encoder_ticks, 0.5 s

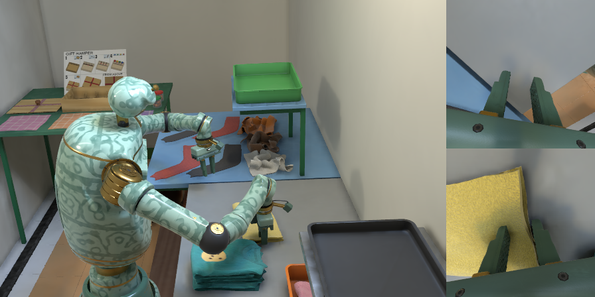R joints 72 32 -66 93 106 -112 90, 536 -147 16, 1 12 -99, 0 -99 -12, 30. L joints 68 59 -55 133 123 -128 47, 403 248 97, 7 -1 -100, -90 -43 -6, 27. Torso joints 245. Base. Camera 217 -1658 1027, 12 91 -40, 99 -15 -5
2868,2417,1302,3104,3250,774,3071,30,2825,2722,1417,3557,3449,591,2587,27,245,0,0,2048

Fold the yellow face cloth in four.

2868,2406,1298,3100,3244,777,3077,11,2825,2722,1417,3556,3450,590,2587,27,245,0,0,2048
